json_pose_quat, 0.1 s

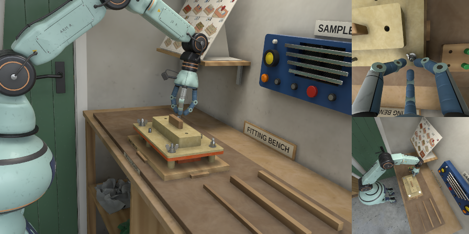R 537 24 131, -19 -9 -98, 54 82 -18, 20, tips 0 -18 147, 15 9 146, -16 9 147. Base. Camera -24 -1071 475, 43 86 -29, 90 -43 6
{"arm": {"position": [0.537, 0.024, 0.131], "rotation": [0.081, -0.289, -0.951, 0.070], "gripper": 0.020, "thumb": [0.000, -0.018, 0.147], "index": [0.015, 0.009, 0.146], "middle": [-0.016, 0.009, 0.147]}, "base": [0.000, 0.000, 0.000]}

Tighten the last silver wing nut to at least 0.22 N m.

{"arm": {"position": [0.537, 0.025, 0.115], "rotation": [0.081, -0.286, -0.952, 0.070], "thumb": [0.000, -0.018, 0.146], "index": [0.015, 0.009, 0.147], "middle": [-0.015, 0.009, 0.147]}}
